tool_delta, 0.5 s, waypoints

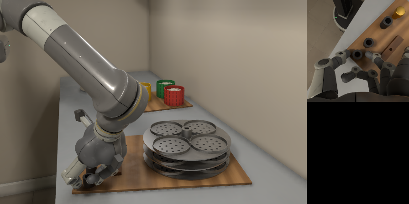R -163 396 571, -36 86 35, 69 0 72, 44, tips 0 -35 176, 30 127 155, 0 33 178, -30 -25 119. Base. Camera 434, 0 33 94, 100 1 0

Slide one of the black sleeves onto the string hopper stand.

R499500500500500500480t500510500i500500500m500490500r500500501 B500500500
